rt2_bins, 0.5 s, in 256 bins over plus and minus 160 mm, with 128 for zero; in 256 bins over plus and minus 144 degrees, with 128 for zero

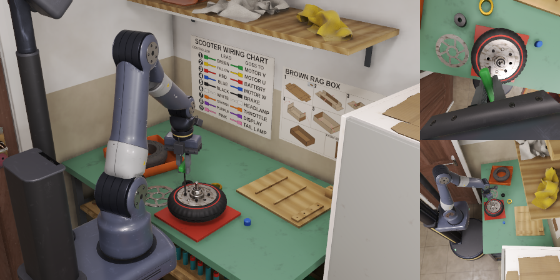R 390 131 186, 0 0 -100, 47 -88 0, 15. Base. Camera -595 -1011 1060, 62 64 -45, 72 -70 -1

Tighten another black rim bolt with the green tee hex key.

0 130 127 128 128 128 184 255 128 128 128
